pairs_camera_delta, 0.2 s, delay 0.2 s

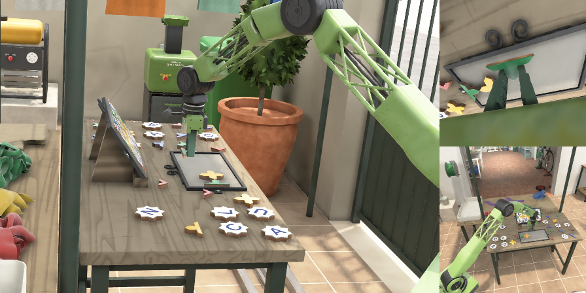R -93 29 2099, -9 95 29, -18 -30 94, 21. Base. Camera 699, 9 -95 -29

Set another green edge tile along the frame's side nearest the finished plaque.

position x=+0 y=+0 z=+4 rotation rx=+0.2 ry=-1.3 rz=-0.3 grip=-12 | base forward=+0 left=+0 turn_left=+0.0
